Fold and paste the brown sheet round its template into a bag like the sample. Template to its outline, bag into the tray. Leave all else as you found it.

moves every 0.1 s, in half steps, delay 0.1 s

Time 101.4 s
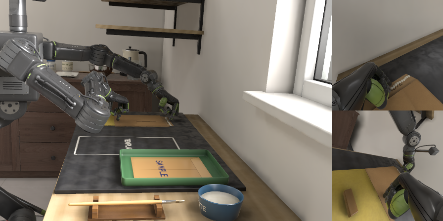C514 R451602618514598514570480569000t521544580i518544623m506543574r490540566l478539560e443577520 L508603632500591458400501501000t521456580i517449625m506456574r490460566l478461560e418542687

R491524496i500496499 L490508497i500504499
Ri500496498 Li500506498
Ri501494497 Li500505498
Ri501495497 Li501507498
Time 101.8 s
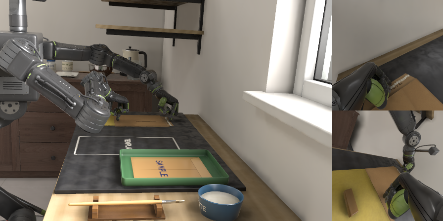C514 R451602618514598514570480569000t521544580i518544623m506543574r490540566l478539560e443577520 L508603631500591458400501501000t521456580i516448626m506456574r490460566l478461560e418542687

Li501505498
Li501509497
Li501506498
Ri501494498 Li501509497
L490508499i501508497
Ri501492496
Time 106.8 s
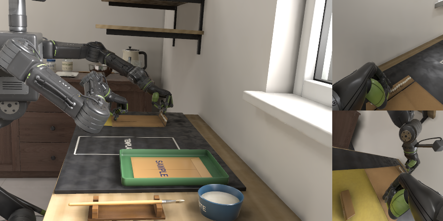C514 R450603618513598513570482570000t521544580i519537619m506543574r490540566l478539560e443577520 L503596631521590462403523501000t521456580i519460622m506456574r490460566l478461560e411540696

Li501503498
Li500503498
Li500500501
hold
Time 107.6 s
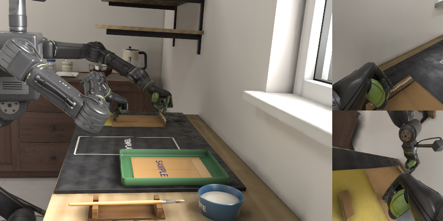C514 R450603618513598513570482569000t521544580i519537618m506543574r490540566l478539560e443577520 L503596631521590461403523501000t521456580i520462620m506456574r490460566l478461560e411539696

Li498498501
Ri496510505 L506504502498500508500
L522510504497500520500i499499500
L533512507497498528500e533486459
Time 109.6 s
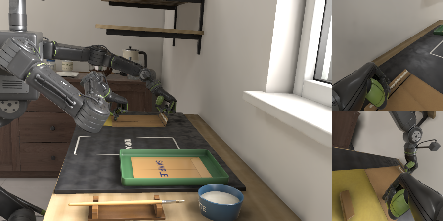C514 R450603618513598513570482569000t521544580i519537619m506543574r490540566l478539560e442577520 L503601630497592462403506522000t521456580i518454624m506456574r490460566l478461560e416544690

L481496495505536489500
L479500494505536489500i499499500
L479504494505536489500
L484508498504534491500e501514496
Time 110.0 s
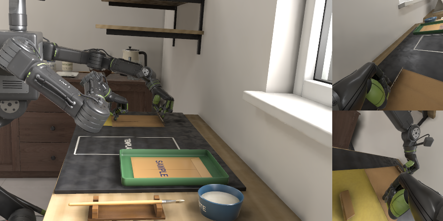C514 R450603618513598513570482569000t521544580i519537619m506543574r490540566l478539560e442577520 L499600629495594466413513548000t521456580i517452625m506456574r490460566l478461560e414549691

L490508499504532491500i499498501e507516489
L496508501506530491500e508518484
L499512504506526493500e509512482
L505518505503518495500
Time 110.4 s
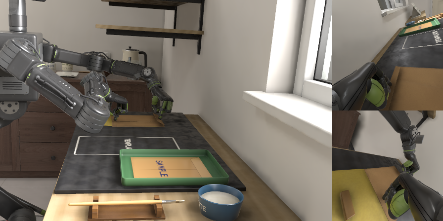C514 R450603618513598513570482569000t521544580i519537619m506543574r490540566l478539560e443577520 L497601629495595470428517567000t521456580i517451625m506456574r490460566l478461560e415553689

L509524506502508499500
L509530504i500501500
L503536503
L499538504
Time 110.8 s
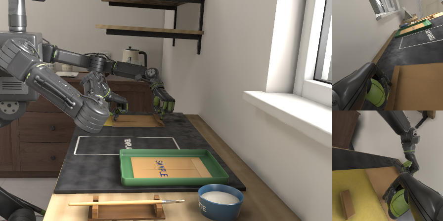C514 R450602618513598513570482569000t521544580i519538619m506543574r490540566l478539560e443577520 L499602630496596471434519573000t521456580i517452625m506456574r490460566l478461560e417554686

hold
Ri496512505
Li499498501
L495536505
Li499497501
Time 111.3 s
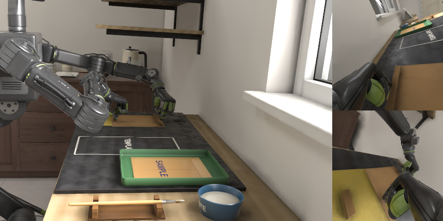C514 R450602618513598513570482569000t521544580i519538620m506543574r490540566l478539560e443577520 L499602630496595470434520572000t521456580i517453624m506456574r490460566l478461560e417555685

Ri496511505
L495524505
L497500505
L490488522
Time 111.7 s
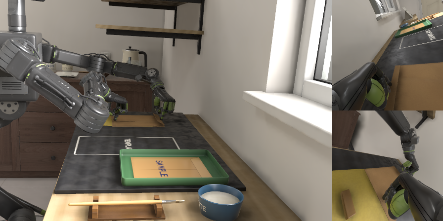C514 R450602618513598513570482569000t521544580i519538620m506543574r490540566l478539560e443577520 L499602630496596471434519573000t521456580i517451625m506456574r490460566l478461560e417554685

L477488550
Ri496514505 L467492572i500501500
L464502575i500502499e465498549
Ri495515506 L473514557
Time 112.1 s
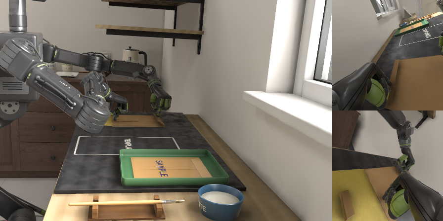C514 R450602618513598513570482570000t521544580i519537619m506543574r490540566l478539560e443577520 L495600639495596472434518573000t521456580i517450625m506456574r490460566l478461560e412553693

L484528531i500502499
Ri496513506 L491536512
Li501508498
Ri496511505 L496534507505502505500i502510498
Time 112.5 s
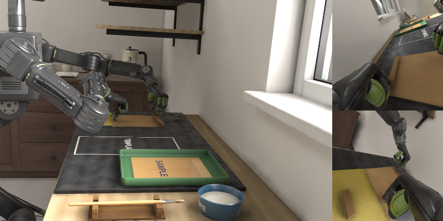C514 R450602618513598513570482569000t521544580i519539620m506543574r490540566l478539560e443577520 L492600646497595470434520572000t521456580i516443627m506456574r490460566l478461560e408554697

hold
L497534505i502511497
Ri496511504 L497532495i501512497
Ri496512504 L498530475i501513496
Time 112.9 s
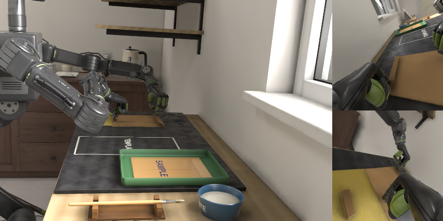C514 R450602618513598513570482569000t521544580i519538620m506543574r490540566l478539560e443577520 L492601647497595470434520573000t521456580i517443627m506456574r490460566l478461560e408554697

Ri496513505 L501528457i502513496
L500526446i502511496
L496524437i501507497
Ri496514506 L496524435t500499500i500503499
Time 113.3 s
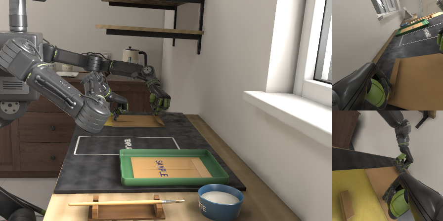C514 R450603618513598513570482570000t521544580i519536618m506543574r490540566l478539560e443577520 L494600641497596471433519572000t521457580i519460622m506456574r490460566l478461560e410554695

L496524435
Ri496514506 L498524437
L499524440i499495502
Ri496513506 L502522438i499494503
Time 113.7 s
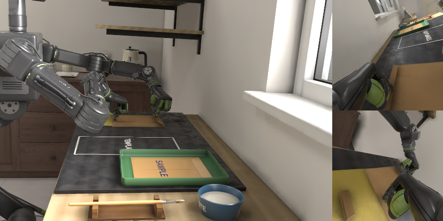C514 R450603618513598513570482569000t521544580i519537619m506543574r490540566l478539560e443577520 L495600630496596472434518573000t521458581i519462621m506456574r490460566l478461560e414554690

L502522438i499494503
L501522440i499494502
L501522440i498492503
Ri496512505 L503520441i498492503
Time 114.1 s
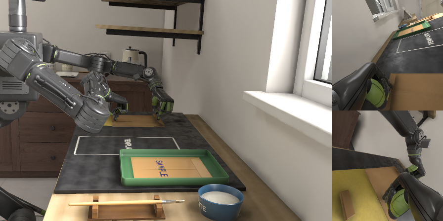C514 R450603618513598513570482569000t521544580i519537619m506543574r490540566l478539560e443577520 L497600619495596472434518573000t521457581i518458622m506456574r490460566l478461560e417554684

L500520452i498492503
L497520470i498492503
Li499493502
Li498492503
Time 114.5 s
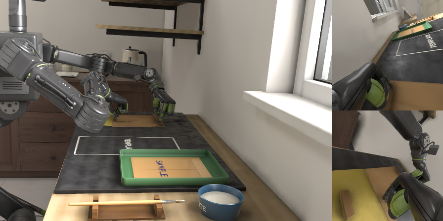C514 R450603618513598513570482569000t521544580i519537618m506543574r490540566l478539560e443577520 L498600613495596472434518573000t521456581i518458623m506456574r490460566l478461560e420554680

Ri496511506
R501492498
R501480498i497511505 Li498492503
R502466499 Li498491503
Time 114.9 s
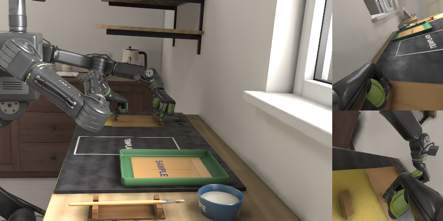C514 R450601618512599512570483570000t521544580i517546624m506543574r490540566l478539560e443577521 L498600613495596472434518573000t521456581i518456623m506456574r490460566l478461560e420554680

R501452498i500501500 L492520492i498489503
R498454499i500498500 Li498490503
R498476499 Li498488504
Ri500498500 Li498489503
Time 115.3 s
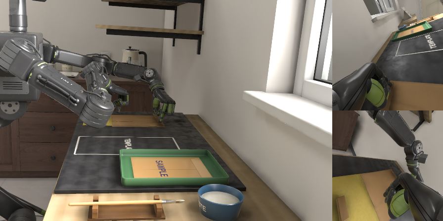C514 R450593618513598512570483570000t521544580i517547624m506543574r490540566l478539560e446573523 L498600613495596472434518573000t521456580i517454624m506456574r490460566l478461560e420554680

Ri500501500
hold
Li498489503
hold
R499500498
hold
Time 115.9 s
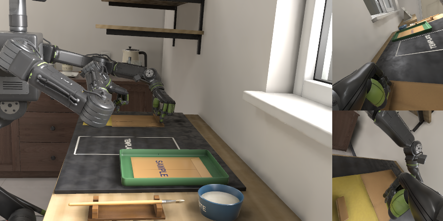C514 R450593618513599512570483570000t521544580i518545624m506543574r490540566l478539560e446573523 L498600613495596471434518573000t521456580i517449626m506456574r490460566l478461560e420554680

hold
hold
L498490501
L496482509
L501478527i499497500
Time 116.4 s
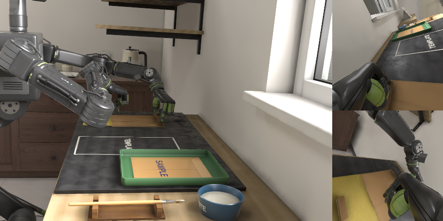C514 R450593618513599512570483570000t521544580i518545624m506543574r490540566l478539560e446573523 L498600613494596472434518573000t521456580i516445627m506456574r490460566l478461560e420554680

L506478549i501508498
L509476562i501509498
L508480556i501508498
L504488534
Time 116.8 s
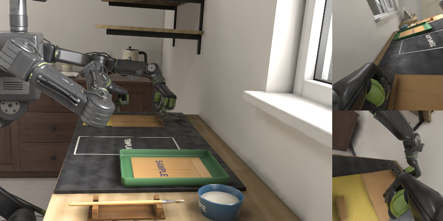C514 R450593617513599512570483570000t521544580i518545624m506543574r490540566l478539560e446573523 L500595624494596472434517573000t521456580i517449625m506456574r490460566l478461560e418552683

hold
L498498499
hold
R493498502 L493498502
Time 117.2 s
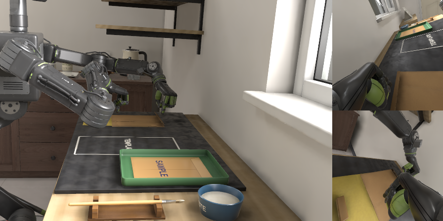C514 R450593617513599512570483570000t521544580i518545624m506543574r490540566l478539560e446573523 L500594627494596472434517573000t521456580i517453624m506456574r490460566l478461560e418552684

R462502517 L470496527e478498536
R427504535500502500500 L447496554e451496568
R410504545 L434496570e441498576
R410506545500502500500 L433498567
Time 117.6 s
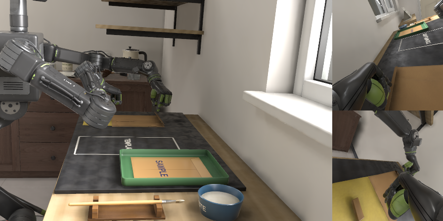C514 R443594621512599512570483569000t521544580i518545624m506543574r490540566l478539560e446575530 L495594633495596473434517573000t521456580i517453624m506456574r490460566l478461560e413551692

R418516536500502500500 L444512558
R433524526 L457526545
R460532512 L471536532i500499500
R484534500e492512500 L482536522
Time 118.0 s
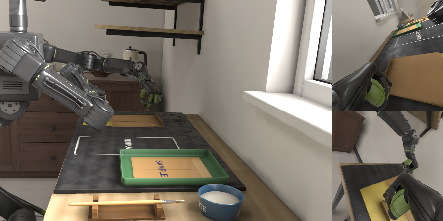C514 R425598630513599512571483568000t521544580i518545624m506543574r490540566l478539560e442581546 L482598647495596472434518573000t521456580i517453624m506456574r490460566l478461560e401553704

R495522497 L489532510
L496524501
R499500498 L496516499i500498501
R501500498 Li500499500
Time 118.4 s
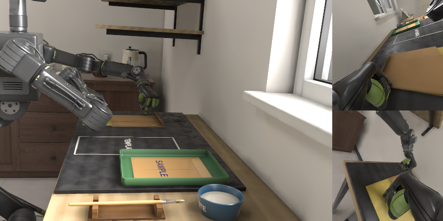C514 R423602630513598512571483568000t521544580i518545624m506543574r490540566l478539560e441583546 L481602649495596472434518573000t521456580i518455623m506456574r490460566l478461560e398556706

Li499498501
Li499497501
R501498498 Li500499500
R502498494 Li499497501
R503498490 Li499497501
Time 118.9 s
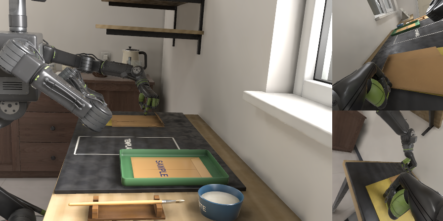C514 R424602629513599512571483568000t521544580i518545624m506543574r490540566l478539560e441583545 L481602649496596472434519573000t521456580i518454624m506456574r490460566l478461560e398556705

R501498490 Li499496502
R501498490
R503500488
R503500488
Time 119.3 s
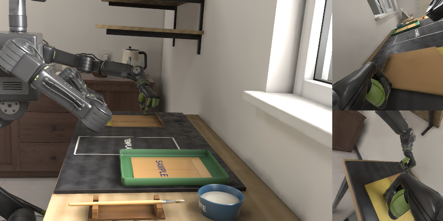C514 R424602628513599512571483568000t521544580i518545624m506543574r490540566l478539560e441583544 L481602649495596472434519573000t521456580i518454624m506456574r490460566l478461560e398556705

Li499495502
L498516499
Li499494502
Li499495502
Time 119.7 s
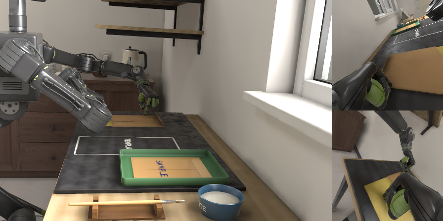C514 R424602626513599512571483568000t521544580i518545624m506543574r490540566l478539560e441583542 L481602649495596472434519573000t521456580i517454624m506456574r490460566l478461560e398556705

R502498499
R517498498
R533498494 Li499494502
R530498473
R518498449
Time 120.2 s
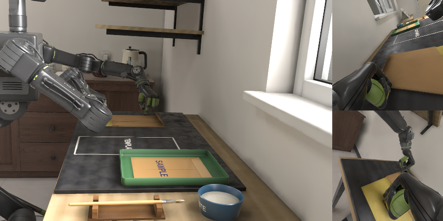C514 R428602626513599512571483568000t521544580i518545624m506543574r490540566l478539560e442582540 L481602649495596472434519573000t521456580i517453624m506456574r490460566l478461560e398556705

R508500444
R502498453e499490450 Li499493502
R497496472
R499492489 Li498493502
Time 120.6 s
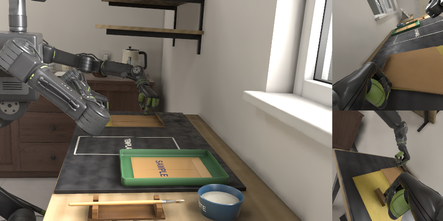C514 R430602617513598512571483568000t521544580i518545624m506543574r490540566l478539560e442581528 L481602649495596472434518573000t521456580i517454624m506456574r490460566l478461560e398556705

R526488503 Li498492502
R562482508
R588482511
R594484512 Li498492502
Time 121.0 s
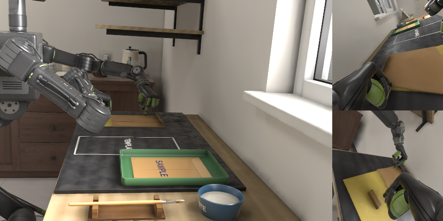C514 R436600615513599512571483568000t521544580i518545624m506543574r490540566l478539560e443578525 L480602649495596472434518573000t521456580i517453624m506456574r490460566l478461560e398556705

R562490508
R522494502e505488495 Li498491503
Re504492499
Li498490503
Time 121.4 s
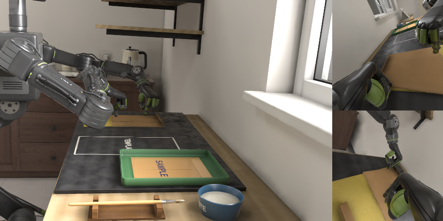C514 R449598617512599511571483568000t521544580i518545624m506543574r490540566l478539560e445573522 L481602649495596472434518573000t521456580i517454624m506456574r490460566l478461560e398556705

hold
hold
Rt500500508i499510503m500500504 Li498492502
Rt498492528i498526505m499505522 Li498491502
Rt496469543i500546504m499528544
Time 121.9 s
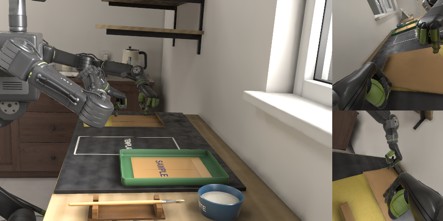C514 R449598617513599512571483568000t521544581i518547624m506543575r490540566l478539560e446573522 L480602649495596472434518573000t521456580i517453624m506456574r490460566l478461560e398556706

Rt495451535i504546500m500552544l501500500
Rt496452516i505534497m499552527 Li498489503
Rt498471501i505520496m501533509
Rt499487497i504510497m501518500
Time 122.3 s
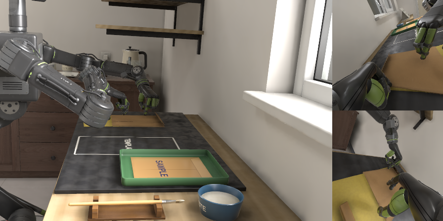C514 R449598617513599512571483568062t516508625i519591628m505579623r490540566l478539560e446573522 L480602649495596472434518573000t521456580i517453624m506456574r490460566l478461560e398556706

hold
Rm501506499
Rt500499500 Li498491502
R498492499500502500500t500515502i500493500m500489500
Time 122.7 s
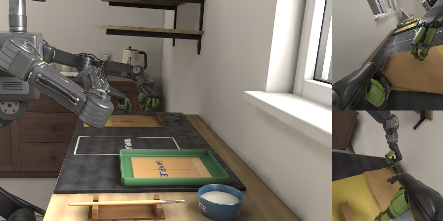C514 R449598617513599512571483568096t515488623i523602625m506606625r490540566l479539560e446573522 L480602649495596472434518573000t521456580i517452624m506456574r490460566l478461560e398556706

R490474499499508502500t500518502i500490500m500487500 Li498492502
R477466500497514503500t500515501m500488500 Li498491503
R463482501496522507500t500510499i500491499m500488500 Li498492503
R454500500496528509500t500511500i500489500m500488501 Li498491503
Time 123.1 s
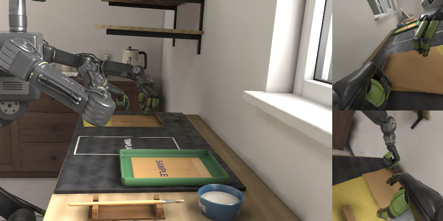C514 R447594617512599511574484565078t515502625i523594626m506595625r490540566l479539560e447572526 L481602649495596472434518573000t521456580i517452624m506456574r490460566l478461560e398556705

R451506499496530509500t500514500i500489500m500488500e498512564 Li498493502
R451508498494530509500t500513500i500488500m500488500e502500565 Li498491502
R451506499496528509500t500510500i500488500m500488500e515468562 Li498492502
R450504501495528511500t500503499i500497499m500497499r500500499e535414563 Li498491502
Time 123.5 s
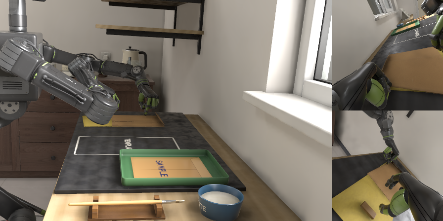C514 R436594617507600505588492547047t515518625i523580626m506580625r490540566l479539560e447574539 L480602649495596472434518573000t521456580i517452624m506456574r490460566l478461560e398556705

R452504500495530511500t500499500i500498500m500498500e536384567 Li498488503
R464506497494528507500t501505499i500496499m500496499e522404559
R480502497497516505500t501518496i499489499m500489498r500500498l501501498e505452534
Rt500499500i500499500m500499500r500500501l500501500e502486509 Li499495501
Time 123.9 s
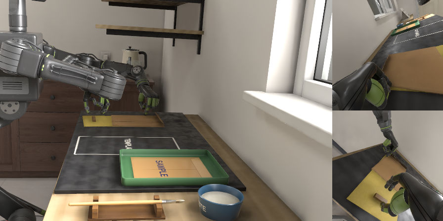C514 R426596617501600500596499528037t515521624i523574625m506574625r490540566l479539560e453555553 L480602649495596472434518573000t521456580i517451624m506456574r490460566l478461560e398556705

Rt500509498i500496499m500496499r500500499l500500499 Li499497501
Rt499491502i501503501m500503501r500500501l500500501 Li499499501
Li500499501
R501500498 Li500499500
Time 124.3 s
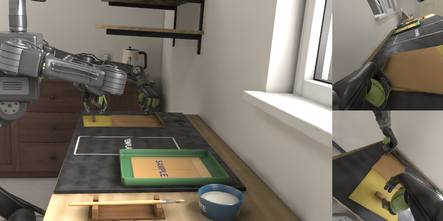C514 R425596616500600499597500526023t515530623i523568624m506568624r490540565l479539559e453553554 L481602649495596472434519573000t521456580i517452624m506456574r490460566l478461560e398556705

R501512496e501494496 Li500499500
R503526495e503484495 Li499497501
R503528495e503484497 Li500501500
R501526496e502490499 Li499498501
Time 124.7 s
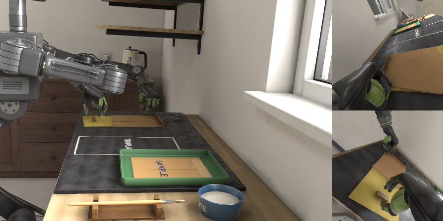C514 R425599616500600499597500526032t515523624i524570625m506570625r490540566l479539560e453552553 L481602649495596472434519573000t521456580i517453624m506456574r490460566l478461560e398556705

R499516498e502494499 Li499500500
Li500501499
Li500502499
hold
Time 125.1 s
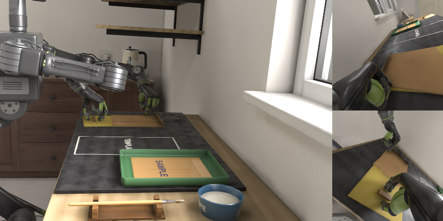C514 R425603615500600499597500526032t515523624i524570625m506570625r490540566l479539560e454550553 L481602649495596472434519573000t521456580i517453624m506456574r490460566l478461560e398556705

Li500501500
R501500498 Li500503499
Li501504498
R498502499 Li501506498
R498502499t500504500i500497500m500497500
Rt500505500i500495500m500496500 Li501506497
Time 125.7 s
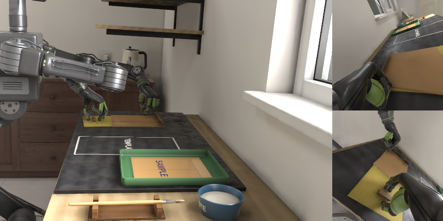C514 R426603615500600500597500526032t515523624i524570625m506570625r490540566l479539560e454551553 L481602649496596472434519573000t521456580i518455624m506456574r490460566l478461560e398556705

Li501507496
R498502499500498500500t500504500i500494500m500496500
R498500499t500504500i500494499m500496500 Li502508496
Rt500504500i500494500m500496500 Li501504499
